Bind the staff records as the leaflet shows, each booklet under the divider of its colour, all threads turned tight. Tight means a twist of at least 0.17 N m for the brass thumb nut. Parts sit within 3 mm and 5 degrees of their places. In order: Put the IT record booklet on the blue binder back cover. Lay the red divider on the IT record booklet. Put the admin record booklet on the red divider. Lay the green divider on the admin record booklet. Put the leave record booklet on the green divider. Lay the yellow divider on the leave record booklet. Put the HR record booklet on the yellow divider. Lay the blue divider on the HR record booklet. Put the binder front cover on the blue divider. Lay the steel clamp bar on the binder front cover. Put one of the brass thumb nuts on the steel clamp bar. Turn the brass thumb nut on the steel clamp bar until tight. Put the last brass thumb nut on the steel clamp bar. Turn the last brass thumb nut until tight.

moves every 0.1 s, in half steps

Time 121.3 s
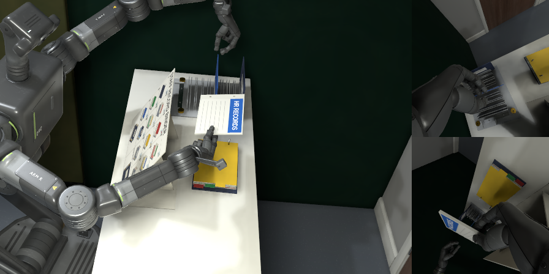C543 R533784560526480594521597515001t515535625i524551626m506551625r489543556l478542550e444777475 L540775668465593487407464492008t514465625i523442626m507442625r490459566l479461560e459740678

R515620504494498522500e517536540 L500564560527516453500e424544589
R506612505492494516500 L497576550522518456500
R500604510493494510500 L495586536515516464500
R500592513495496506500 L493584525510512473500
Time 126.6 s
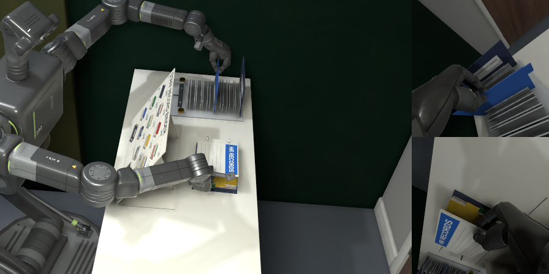C543 R536830565524533591494594468000t515538624i524553626m506553626r489543556l478542550e453778497 L542808682501600507400501502000t515459624i523447625m506447624r490459562l479461556e441758698

R497500500t503520492i497488495m500489495 L498460497l500500498
R497498500500500500500 L497444500i498511496r500500497l500500498
L497436500
L497438500r500499497l500499498
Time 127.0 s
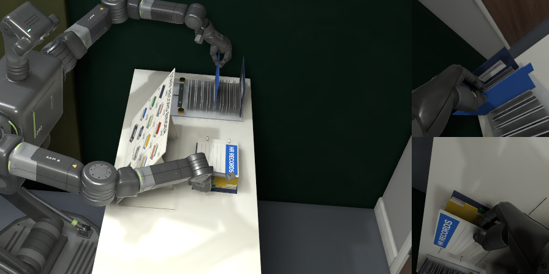C543 R535831565524533591493594467000t516538624i525553626m508553626r489543556l478542550e454778497 L542800682501600507400501502000t515459624i524448626m506447625r490459559l479460554e441757697

L496450498
Rm497488493 L496470498
Lr499499499l500499499
L499494498
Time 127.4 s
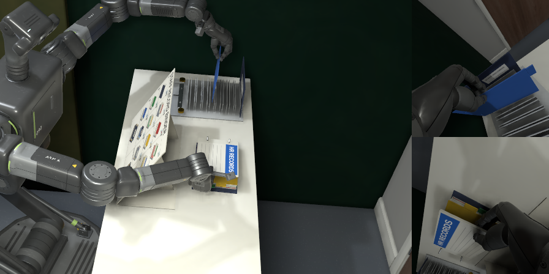C543 R536830565524533591493594467000t515538624i525553626m505553626r489543556l478542550e454778498 L542793682501600507400501502000t515459624i524448626m506447625r490458557l479459552e441755697

Rt504520492m501490495
hold
Rt502510497i498494498m500495498 L496480495
Rt499500500i500499500m498499500 L496452488
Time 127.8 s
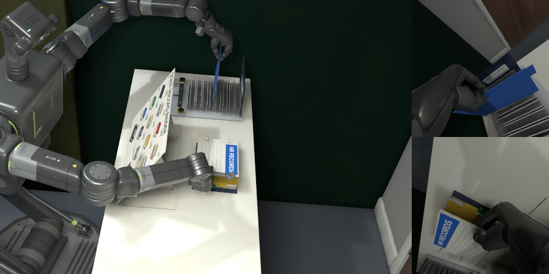C543 R536831565524533591493594467001t516538624i525553626m506553626r489543556l478542550e454778497 L542793682501600507400501502000t515459624i524448626m506447625r490458557l478458552e441755697

R497496500t499499500i500501500m498500500 L492414479497500502500
R496494498t500498500i500501500m499501500 L482384469491498504500
R496490491i500502499m499502499 L465370463479496508500e510454483
R494490482t500498500i500503500m499503499 L444372462465492516500e502458486
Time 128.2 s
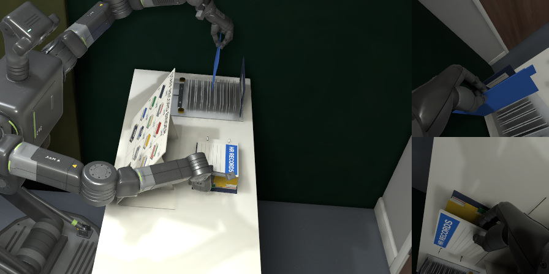C543 R535830565524533591493594467005t515535624i525555627m504555627r489543556l478542550e453777497 L540777678499600503400499502000t515459624i524448626m506447625r490458557l478458552e443749694

R492488469t500492500i501512499m500510499r500498504l501499503 L427378465453490520500e494464492
R489486456t500487500i499517499m500513499l500499503 L418386466445490523500e492474496
R489472451502498499500t500488500m501516499r500498507l501498506 L413396467442488526500e486480501
R489452456503496498500t500494500i499506500m503512498r500500504l500499503 L411406464441488529500
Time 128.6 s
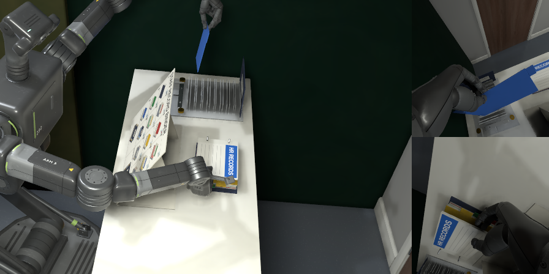C543 R534827557524533591494594467032t515524624i524571625m504570625r490541560l478540554e452776491 L524752669486593467401484497000t515459624i524448626m506447625r490458557l478458552e441743694

R488426467512490493500m503504499r500500504 L411426454444486532500
R487398475524482485500m502498500l500500502 L413446443445484533500
R484380482533472481500r500500502e485488464 L411476424450480540500
R478372491538464477500r500500502e490492477 L414508407460480547500
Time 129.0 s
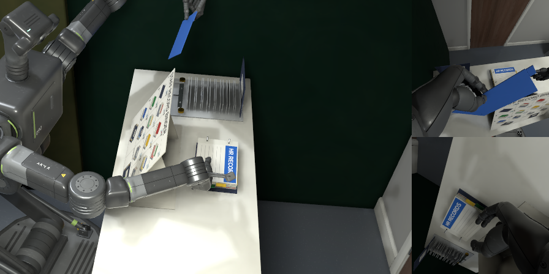C543 R532809552516519597504598480036t515522624i524572626m506573625r490541564l478540557e448773482 L507740657474571434408462497000t515459624i524448626m506447625r490458557l478458552e437746697

R474370502537458480500l501500501e500488500 L416540398475484556500
R467372509533456481500r500499501l501500501 L424558397487488562500
R460372513522454486500 L426570400495492566500
R448374514506452491500l500499501 L425572406497494567500
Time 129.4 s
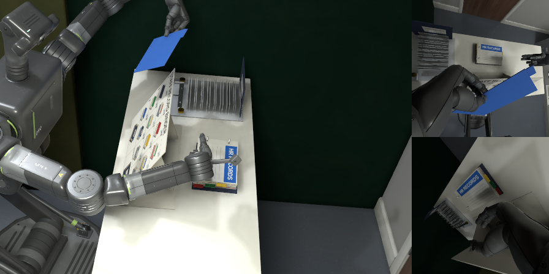C543 R525784554489498599518598504035t515522624i524572626m507572625r490540566l479540559e449769483 L492748638457549424429430495000t515459624i524448626m506447625r490458557l478458552e435752699

R435378516488452494500 L422570408499496566500
R418386521474454492500 L416566408499496563500e503508500
R405396526465458486500 L418554414501498552500e498502501
R395408533463460477500e484410505 L429534428499498533500e498502501
